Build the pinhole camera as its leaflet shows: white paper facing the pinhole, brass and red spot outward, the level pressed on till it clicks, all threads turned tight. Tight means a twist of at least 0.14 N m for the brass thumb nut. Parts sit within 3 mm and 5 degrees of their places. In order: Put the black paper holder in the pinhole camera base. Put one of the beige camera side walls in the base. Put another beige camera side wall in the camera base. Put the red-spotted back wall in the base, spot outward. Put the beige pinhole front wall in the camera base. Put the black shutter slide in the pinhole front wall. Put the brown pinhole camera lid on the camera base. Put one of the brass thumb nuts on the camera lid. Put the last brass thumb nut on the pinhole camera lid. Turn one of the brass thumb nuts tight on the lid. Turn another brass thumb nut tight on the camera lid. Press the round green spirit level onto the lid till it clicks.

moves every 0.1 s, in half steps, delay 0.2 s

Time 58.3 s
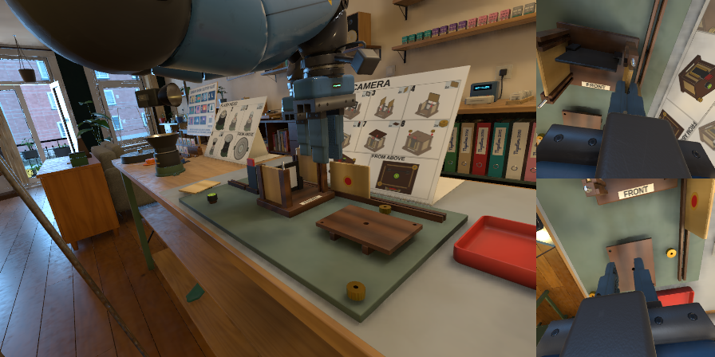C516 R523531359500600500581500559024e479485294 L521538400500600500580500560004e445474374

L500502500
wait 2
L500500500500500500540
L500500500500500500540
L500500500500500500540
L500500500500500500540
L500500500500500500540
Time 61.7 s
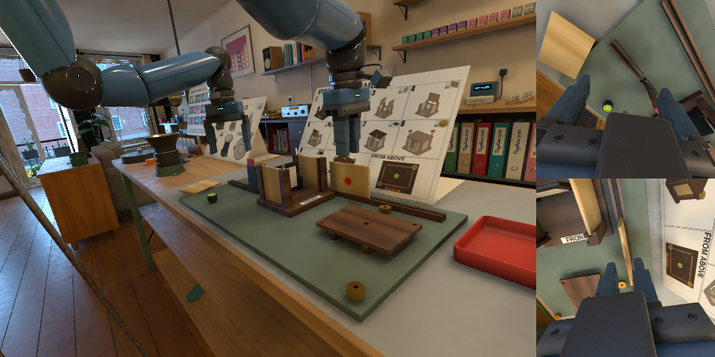C516 R540536389500600500580500561024e497466322 L469536433501600500597500474092e414486375

L433552544503538500500
L444542536502528499500
L460530523500516500500
L475518514
hold
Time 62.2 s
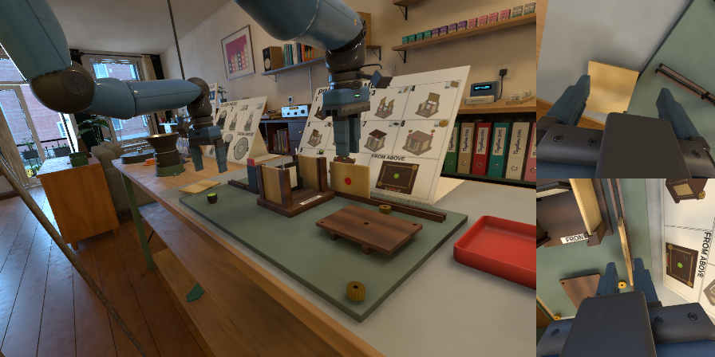C516 R540536388500600501580500560024e496466322 L450551445501600501582500443092e409487376

hold
hold
hold
R501516502497500500500 L500500500
R502534503
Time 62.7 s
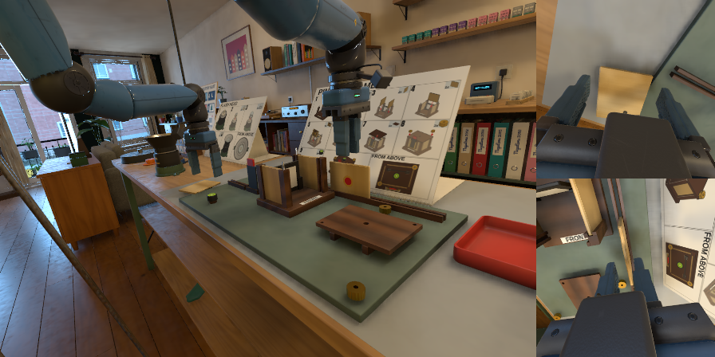C516 R540536388500600501580500560024e496466322 L447553447500600501580500440092e409487377

R501536502
R503530500
R502516499
hold
hold
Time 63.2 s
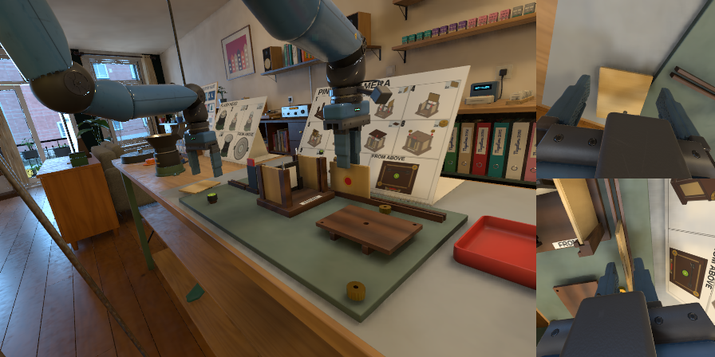C516 R541544389500600499580501561024e498463325 L447553447500600501580500441092e409487377

hold
R498500501500500500476
hold
hold
hold
